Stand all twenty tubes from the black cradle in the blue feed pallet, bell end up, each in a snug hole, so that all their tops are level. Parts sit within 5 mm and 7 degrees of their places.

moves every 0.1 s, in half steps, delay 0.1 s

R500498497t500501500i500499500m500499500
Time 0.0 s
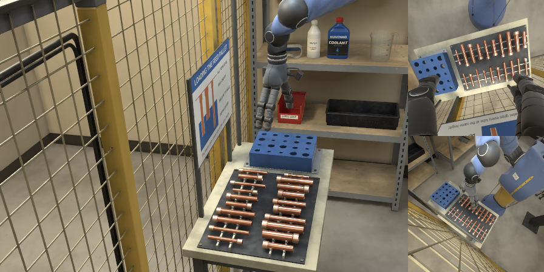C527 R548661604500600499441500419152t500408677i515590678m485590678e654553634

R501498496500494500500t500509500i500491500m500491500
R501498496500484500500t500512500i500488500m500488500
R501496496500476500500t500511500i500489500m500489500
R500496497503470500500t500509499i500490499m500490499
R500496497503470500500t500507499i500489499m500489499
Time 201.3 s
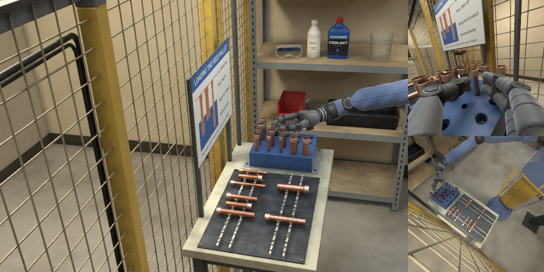C527 R563711681409502459460518590022t500477676i515522678m485522678e710652628

R517454501560494510500
R512448495577492511500
R505448490586488511500
R502454485586486511500
R495460480584482513500
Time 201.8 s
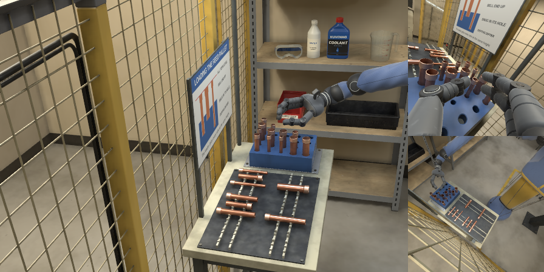C527 R566700680410519460456459580022t500477676i515522678m485522678e719633634

R493466477582478510500
R490470477577476508500
R489472473576474506500
R487474471577470508500e490446512
R485476468580466508500
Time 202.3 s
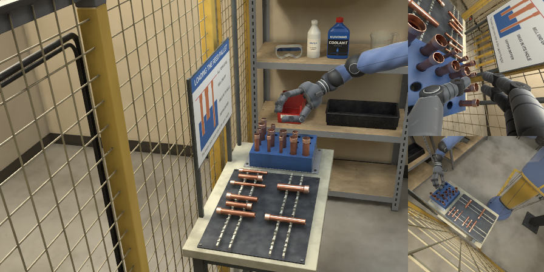C527 R564693675415538464452415522022t500477676i515522678m485522678e722616637

R480478464585460507500
R479482459586454505500
R476484459588448504500
R475488458586444503500
R474488456585438501500e453460513
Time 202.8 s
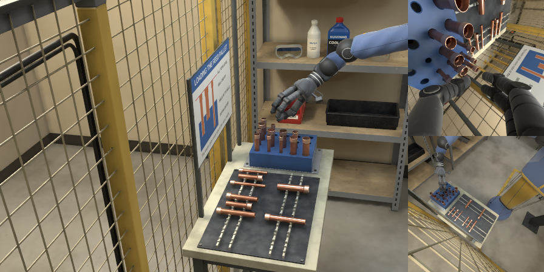C527 R558690666425559470468427439022t500477676i515522678m485522678e719603639

R474492453584434500500e447458513
R472494455581428500500e439458513
R470498452581420497500e426454513
R470502452577418495500e419454509
R467502452575414494500
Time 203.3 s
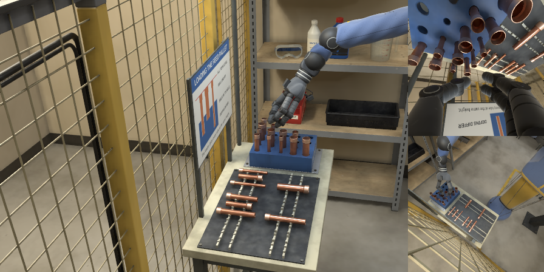C527 R551690654441578478525492404022t500477676i515522678m485522678e706592642

R467506452570410491500
R467510452564406487500
R467512455559402487500e387448495
R467516457554400486500e377442487
R466518460552398483500e371442480
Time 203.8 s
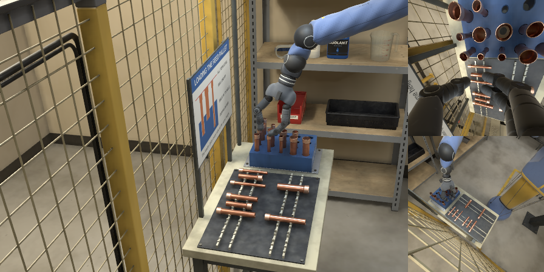C527 R543694643462592488588532465022t500477676i515522678m485522678e682579643

R468522462546396480500e364450472
R468526464539396478500e363456465
R469532469535394476500e356458455
R471538475529394476500
R470544482524392473500
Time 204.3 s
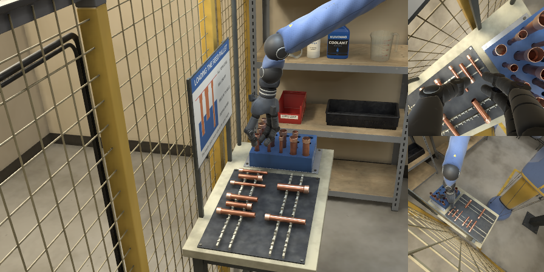C527 R535703635486599499578512562022t500477676i515522678m485522678e648565635

R475548490518400473500
R477550499514414477500e401536460
R485548508508434482500e443570485
R494546511505458487500e462576494
R495538510502478493500e475562496
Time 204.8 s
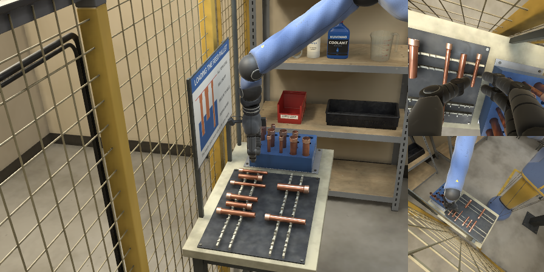C527 R530716635503600507512493599022t500477676i515522678m485522678e621568624

R494532503503490497500e479546495
R496522498
R496508496
hold
hold
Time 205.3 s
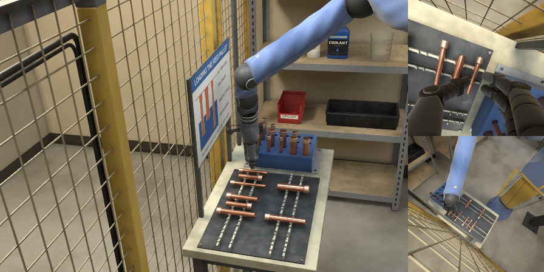C527 R529723636505600509505491599022t500477676i515522678m485522678e617577623

hold
hold
hold
R503498497
hold
hold
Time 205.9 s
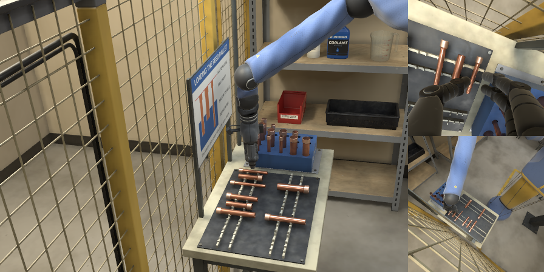C527 R529723636504600509505491599022t500477676i515522678m485522678e617577623

R500496497
hold
Rt500503500i500501500m500493500
Rm500494501
Rm500493500
Rm500495500
hold
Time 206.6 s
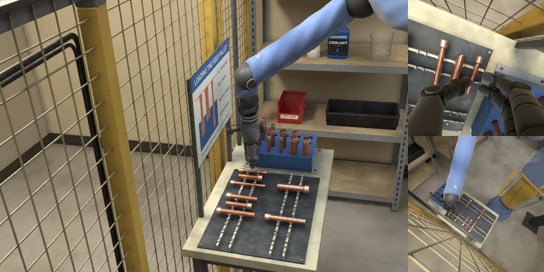C527 R529723637504600509505491599017t500480676i515523678m485516678e617577623

hold
hold
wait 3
R497508497497500497500
R494520497497500494500
R493528498
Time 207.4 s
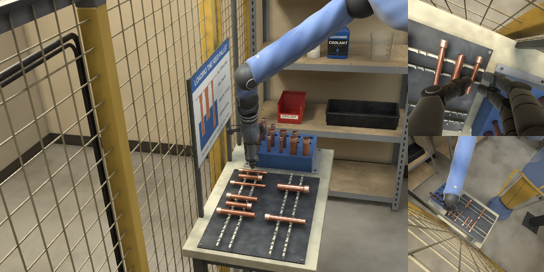C527 R529724636505600508505492600015t500480676i515523678m485513678e616578623

R493528498
R496524501
R499520499
R499514499
R497508497
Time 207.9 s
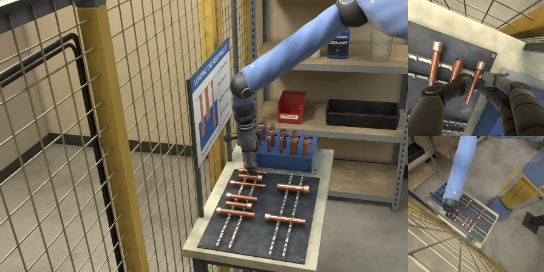C527 R527732637507599507505492600015t500480676i515523678m485513678e612583621

R497502497
hold
R500498497
Rt500499501
hold
R503498497
R503500497
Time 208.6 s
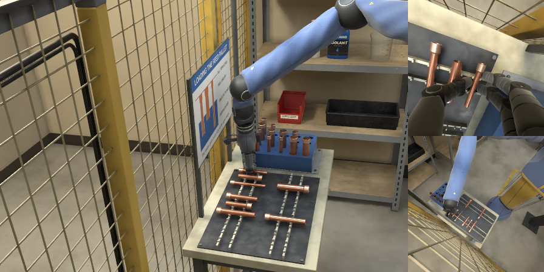C527 R527733637507599507505492600015t500480677i515523678m485513678e611585620

Rt500499501
Rt500498500
hold
hold
Rt500505500i500495500m500495500
hold
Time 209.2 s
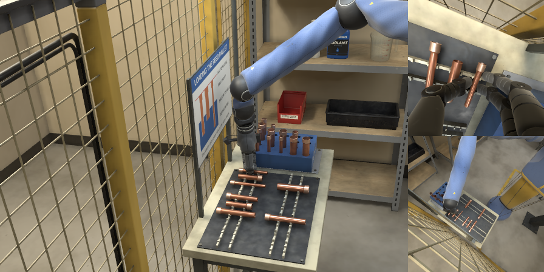C527 R527733637507599507505492600015t500480676i515523678m485513678e611585620

Rm500495500
Rt500501499i500499500m500498499
Rt500508497i500495498m500493497
Rt500515493i500489496m500488494
Rt500519492i500486495m500485493
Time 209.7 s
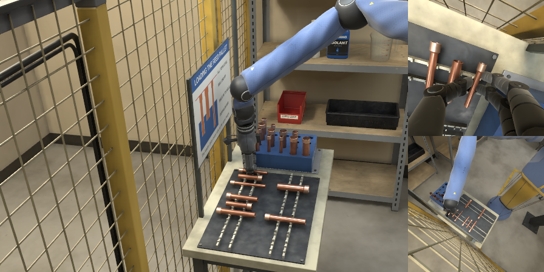C527 R527734637507599508505492600010t500483677i515520678m485510679e611585620

Rt500518492m500485493
Rm500485493
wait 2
R503486497
R507474496
R517462492
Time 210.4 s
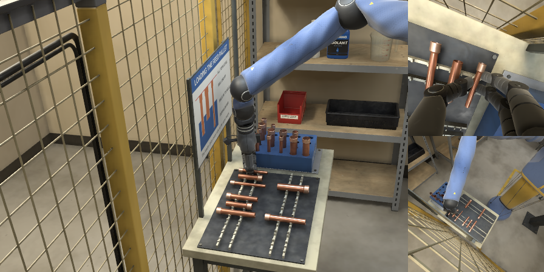C527 R527733637507599508505492600008t500484676i515518678m485510678e612584620

R525456488500502500500
R525456483499510501500
R521456478498522504500
R520450477497542508500
R524444478495562513500
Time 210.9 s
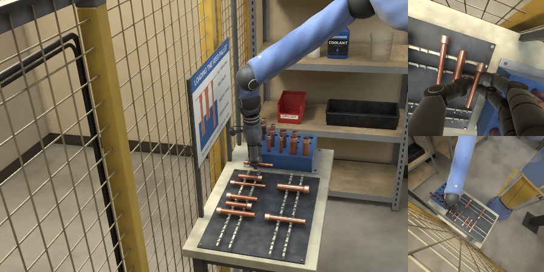C527 R532723634506600507513492599008t500484676i515518678m485510678e620577625

R530436486491584517500
R534432493486598521500
R537434502481604520500e618512544
R536440507476608519500
R533446513471608516500
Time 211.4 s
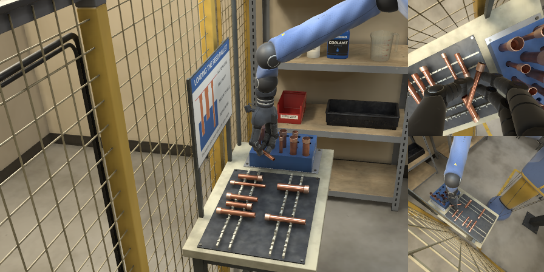C527 R540707632492600498578507562007t500484676i515517677m485510678e646577636

R535452517465606515500
R534458520460604512500e616540521
R536462524456602511500e614540515
R534466526450602508500e609542509
R537472529447600505500e603542504
